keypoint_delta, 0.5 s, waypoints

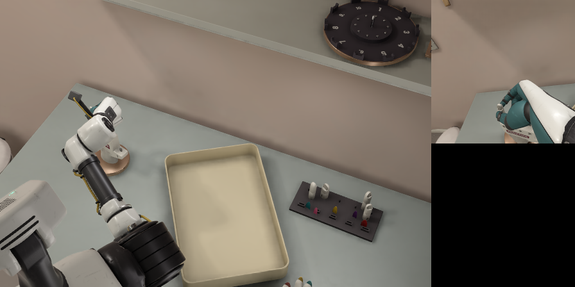R -355 1268 1146, -58 67 46, 63 1 78, 2, tips 15 36 124, 16 60 125, 7 45 63, -10 43 56, -22 42 51. Base. Camera 2290, -1 78 63, 100 1 0

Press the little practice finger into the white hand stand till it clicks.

R498506497506499508501499501t502510497i502491497m500499501r500499500l500500500
